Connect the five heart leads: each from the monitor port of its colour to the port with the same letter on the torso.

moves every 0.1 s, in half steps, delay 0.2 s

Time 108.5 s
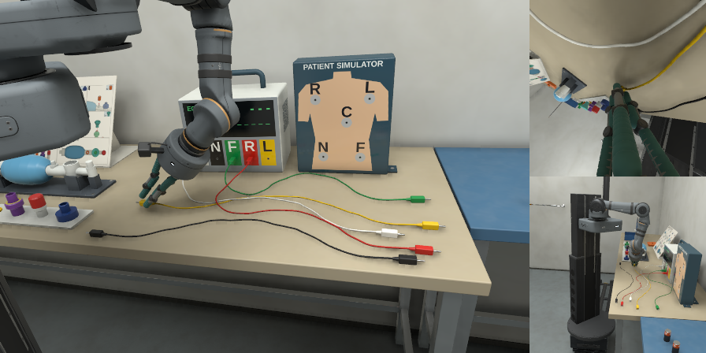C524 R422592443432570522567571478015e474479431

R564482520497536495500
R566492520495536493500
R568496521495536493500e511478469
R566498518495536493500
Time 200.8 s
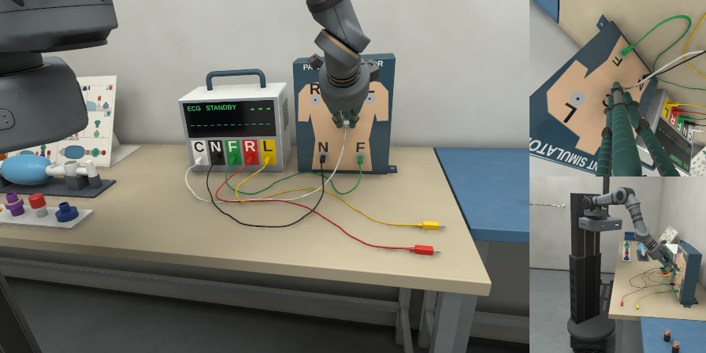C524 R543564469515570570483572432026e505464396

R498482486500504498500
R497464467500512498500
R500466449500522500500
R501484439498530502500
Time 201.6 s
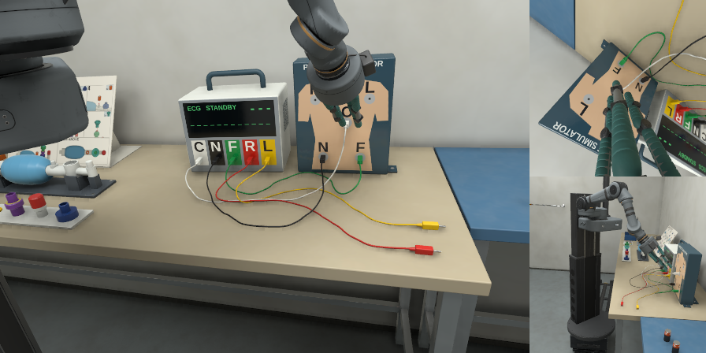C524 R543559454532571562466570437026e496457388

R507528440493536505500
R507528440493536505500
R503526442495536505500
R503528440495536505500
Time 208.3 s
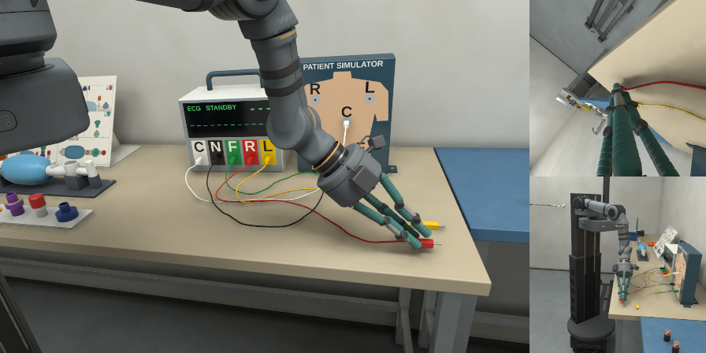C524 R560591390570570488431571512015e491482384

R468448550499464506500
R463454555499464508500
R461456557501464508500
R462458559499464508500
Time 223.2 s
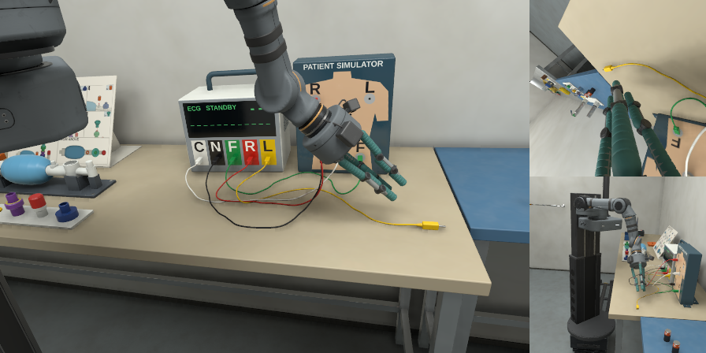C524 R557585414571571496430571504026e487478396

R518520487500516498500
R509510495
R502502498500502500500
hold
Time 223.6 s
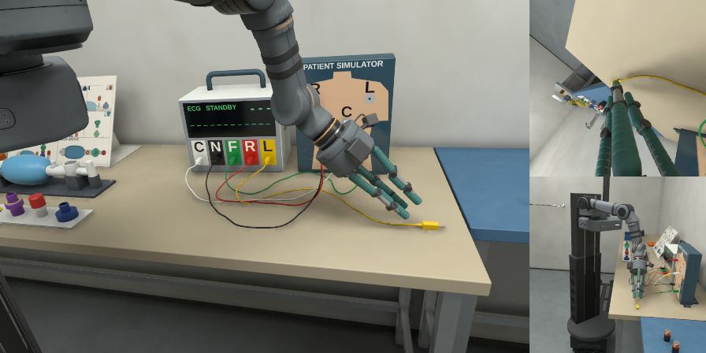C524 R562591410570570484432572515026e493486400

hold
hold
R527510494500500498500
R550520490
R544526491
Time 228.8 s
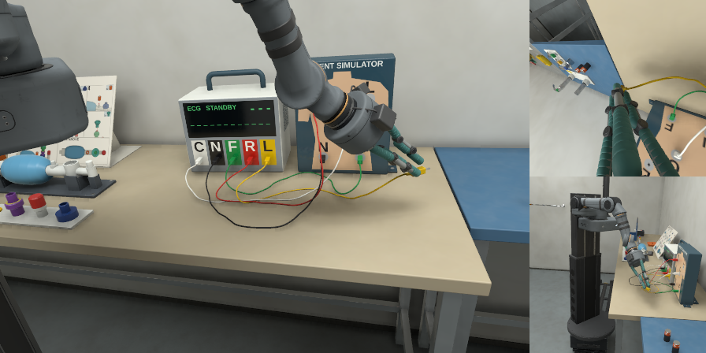C524 R566573421573564524439576479015e487477380

R483454546502462500500e506466477
R483454546500462502500e522454489
R482458548497460504500
R483458546497460504500
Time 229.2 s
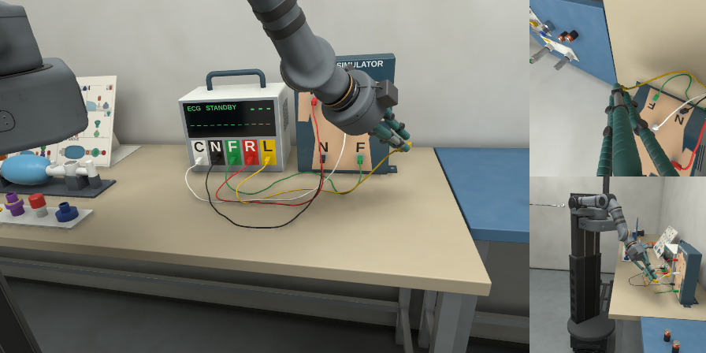C524 R563563430564563544449578464015e485472374

R481458546497460506500
R482458548497462506500
R484464552495462505500
R485470556495462503500
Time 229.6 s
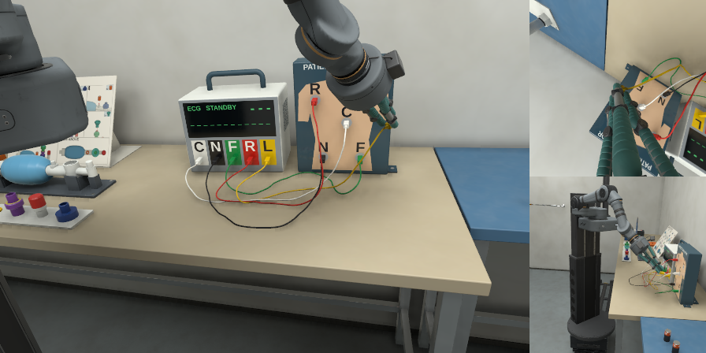C524 R558553441545566561461576447015e495457375

R489480559496462501500
R493492560496462501500
R500504555498470502500
R504514541500480500500
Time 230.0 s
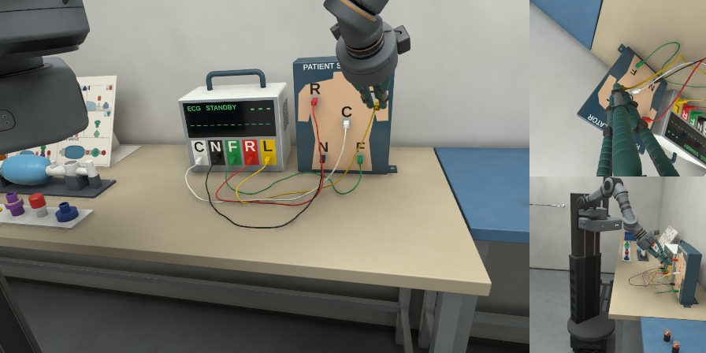C524 R555547451528568568474573437015e502452381

R503510521500490498500
R501502504
hold
R500500500500500500500
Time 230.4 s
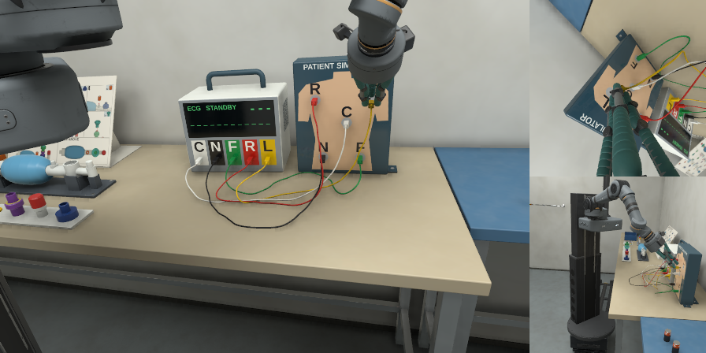C524 R556549460516569571484572433015e508455387

hold
hold
hold
hold
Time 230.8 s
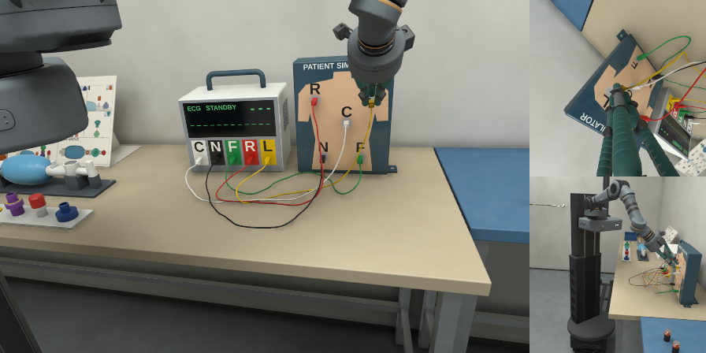C524 R556549460516569571484572433015e508455387

hold
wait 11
R497498504
R495498509
R496498512500498500500
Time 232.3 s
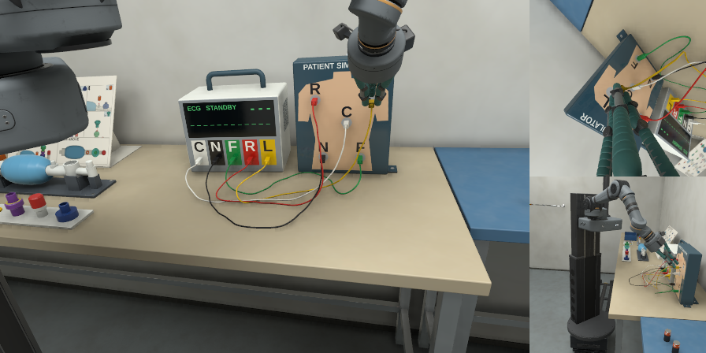C524 R556549460516569571484572433015e508455387

R500500512
R504500511
R502500510
R502498510
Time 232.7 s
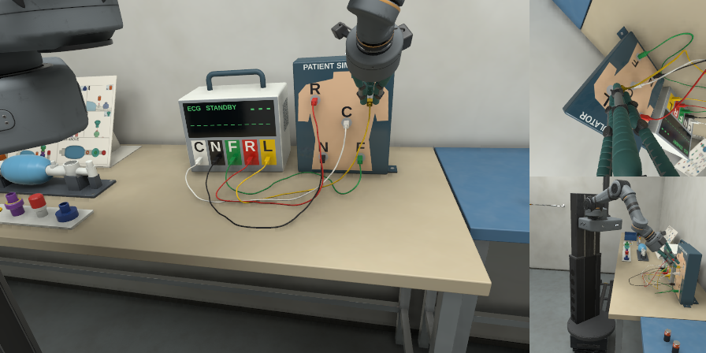C524 R555549462515569571485572433015e508455389

R502498512
R502500514
R500500516
R500500516
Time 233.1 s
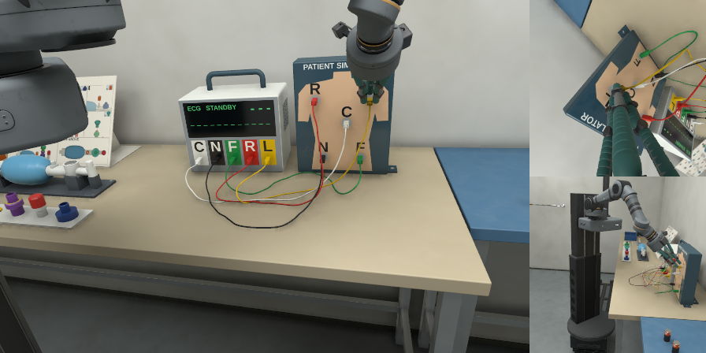C524 R556549464515569570485572432015e508455390

R499500518504498499500
R499500522
R498498526
R497498530
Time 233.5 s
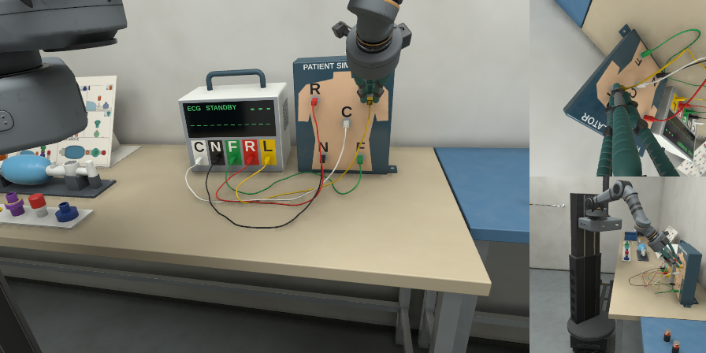C524 R556549465516569571485572433015e509456392

R497498530504496499500
R497498532
R496498538
R495498542
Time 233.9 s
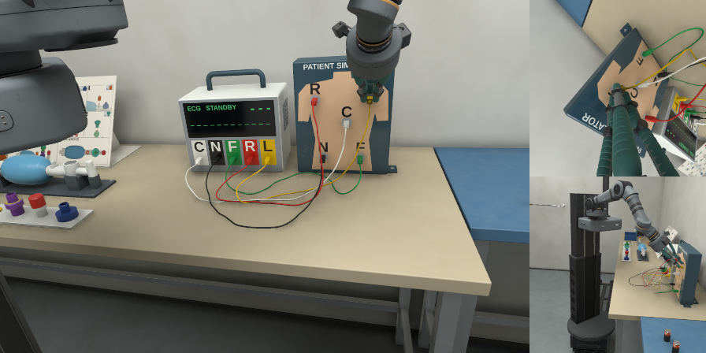C524 R556549466516569571485572433015e509456392

R501504506500500500500
hold
hold
hold
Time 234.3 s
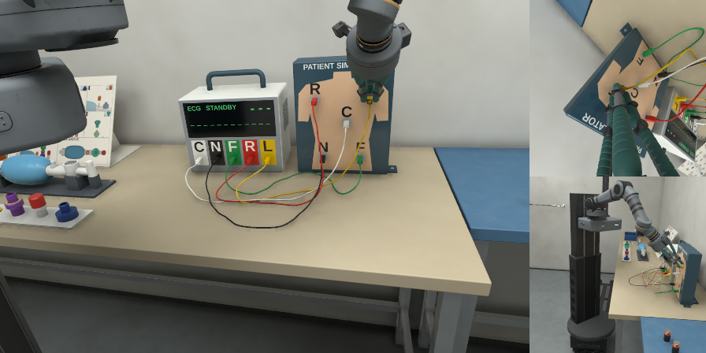C524 R556549466516569570485572432015e509456393

hold
hold
R499504504
R498504502
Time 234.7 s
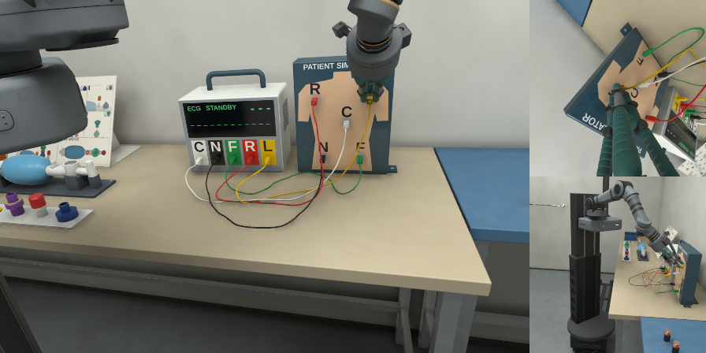C524 R556549466516569571485572433015e509456393

hold
hold
hold
hold
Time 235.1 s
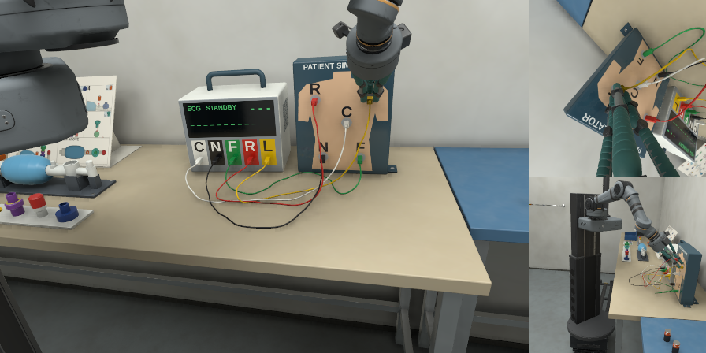C524 R556549466516569571485573433015e509456392

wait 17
R498504500498500500511
hold
hold
hold
R500498502
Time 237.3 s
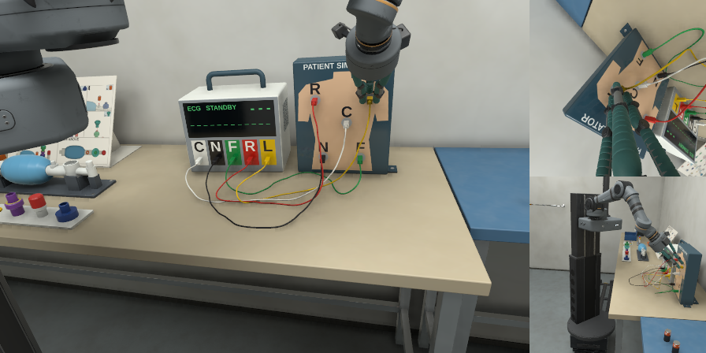C524 R556549466516569570485572432023e508456392

R498480490
R494458473
R490438448
R485432431502498502540
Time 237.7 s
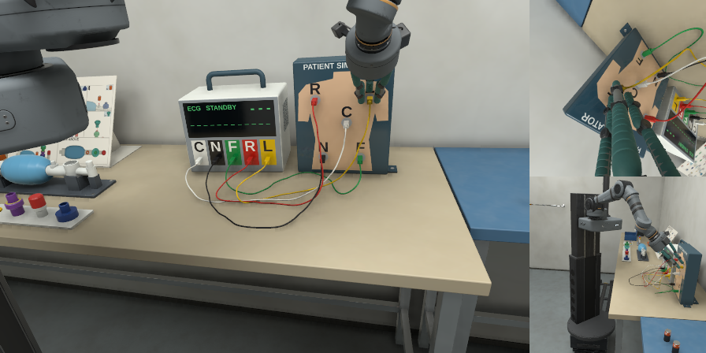C524 R556548466516569570485572432026e508454392

R482434418502498502540
R481442414500500500540
R482450422500500500540
R484460437
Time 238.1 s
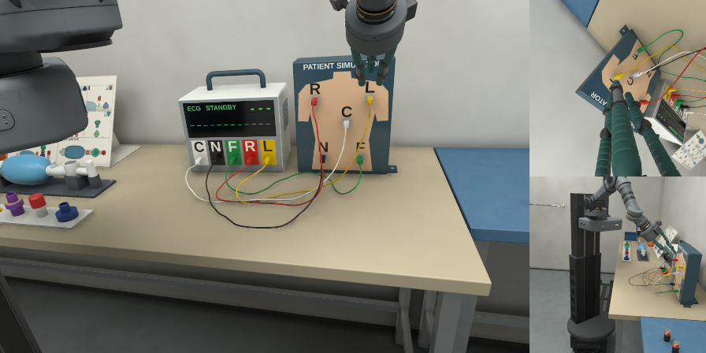C524 R553534452516569571485573433030e503441381

R490478460
hold
hold
hold
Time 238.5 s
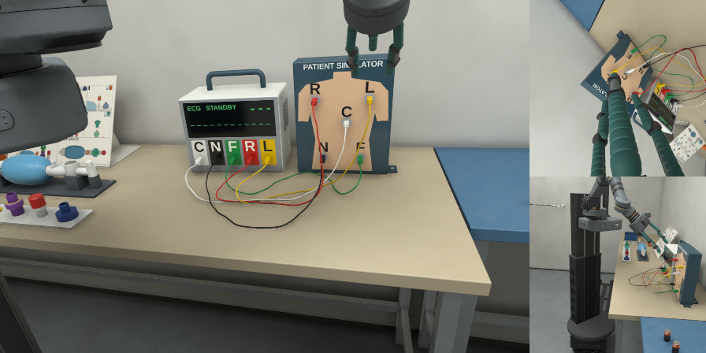C524 R550525439516569571485573433063e498433371

hold
hold
hold
hold
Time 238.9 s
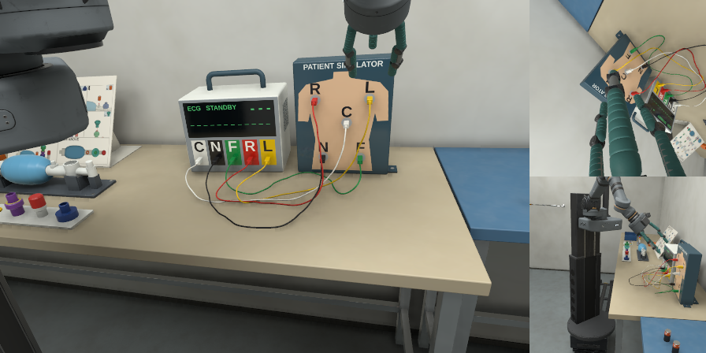C524 R550525439516569571485573433070e498433371

hold
hold
hold
hold
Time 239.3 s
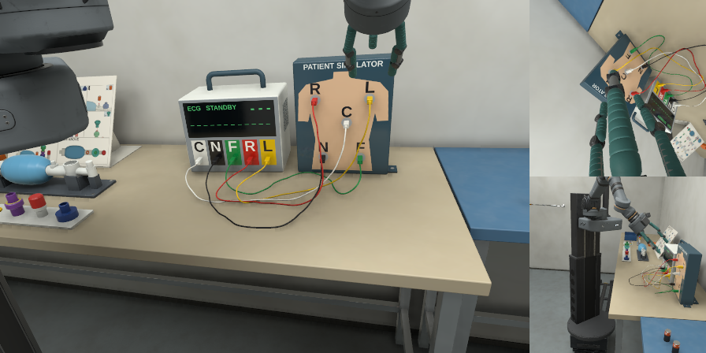C524 R550525439516569571485573433070e498433371

hold
hold
hold
hold
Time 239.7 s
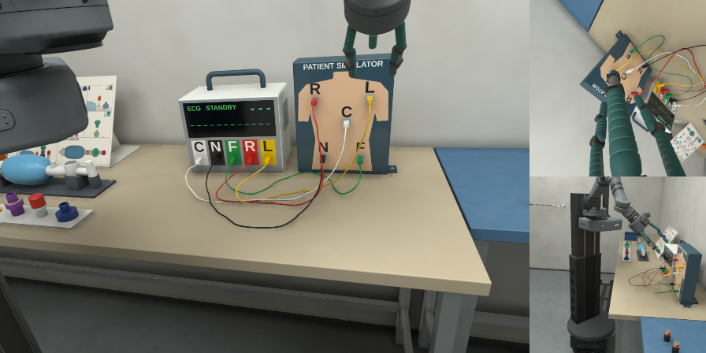C524 R550525439516569571485573433070e498433371

done
